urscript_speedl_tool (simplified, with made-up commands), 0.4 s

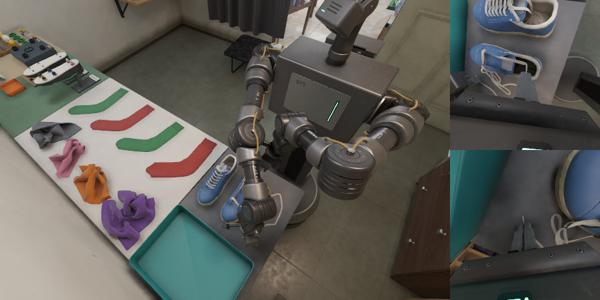R 55 908 192, 1 100 -2, -15 3 99, 1. L 108 779 426, -36 93 -5, 57 26 78, 0. Base. Camera 920, -4 83 56, 100 4 0

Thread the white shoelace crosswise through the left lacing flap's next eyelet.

right: speedl(in_tool([-0.002, -0.001, -0.033, 0.00, 0.00, 0.00]), a=5)
right: rq_move(254)
left: speedl(in_tool([0.000, 0.000, 0.000, 0.00, 0.00, 0.00]), a=5)
left: rq_move(254)
set_base([0.000, 0.000, 0.000])
